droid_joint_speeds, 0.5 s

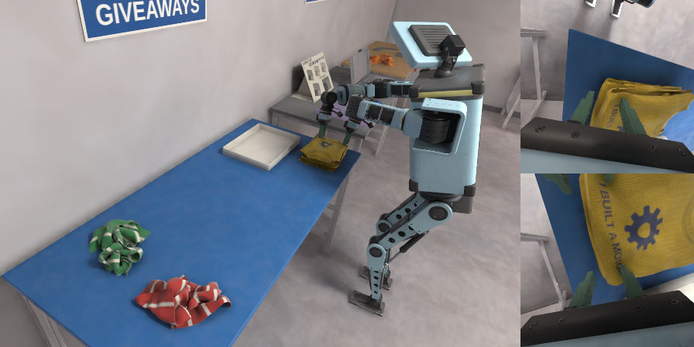R joints 89 26 -84 73 91 -74 -139, 541 -104 868, -10 29 -95, -5 95 30, 45. L joints 100 -18 -109 69 83 -89 91, 403 -106 866, 10 30 -95, -5 95 29, 45. Torso joints 472. Base. Camera 72 1541 1694, 38 -74 -56, -86 -50 8

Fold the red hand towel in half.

[0.11, 0.00, -0.03, 0.07, -0.04, -0.15, 0.13, 0.56, 0.07, 0.09, 0.11, 0.16, 0.00, 0.03, 0.06, 0.57, 0.000, 0.000, 0.000, 0.000]
